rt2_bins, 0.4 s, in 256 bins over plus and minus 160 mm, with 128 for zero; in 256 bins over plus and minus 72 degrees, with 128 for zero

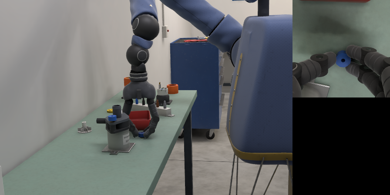R 487 114 24, 0 1 -100, -100 -9 0, 14, tips 0 -19 176, 15 17 177, -15 18 178. Base. Camera 338 1512 435, 9 -98 -20, -100 -8 -4

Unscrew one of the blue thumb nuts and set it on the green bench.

0 128 128 127 128 128 128 226 128 120 130 128 133 128 128 136 129 128 128 128
